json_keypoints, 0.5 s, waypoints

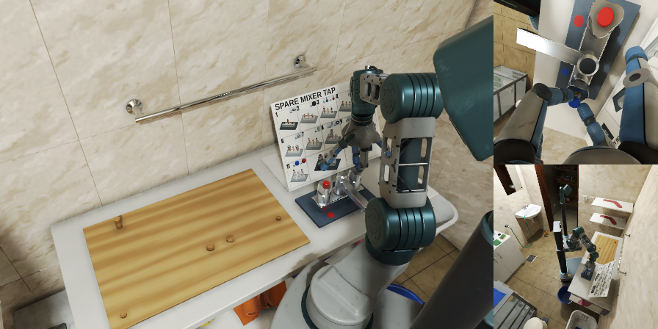R 150 -481 138, -15 -2 -99, 50 -87 -6, 15, tips 0 -17 157, 106 0 152, 0 17 157, -102 0 153. Base. Camera 55 463 916, 34 -66 -67, -88 -47 2
{"arm": {"points": [167.6, -478.6, 256.2, 141.2, -465.3, 138.6, 158.8, -495.8, 136.5], "thumb": [0.0, -17.3, 156.8], "index": [105.6, 0.0, 152.1], "middle": [0.0, 17.0, 157.4], "ring": [-101.9, 0.0, 153.3]}, "base": [0.0, 0.0, 0.000]}

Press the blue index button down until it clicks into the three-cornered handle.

{"arm": {"points": [179.5, -476.8, 246.5, 147.2, -471.0, 130.6, 155.3, -489.5, 129.2], "thumb": [0.0, -13.1, 155.3], "index": [106.2, 0.0, 151.7], "middle": [0.0, 9.1, 153.8], "ring": [-102.3, 0.0, 153.4]}, "base": [1.1, -0.1, 0.000]}
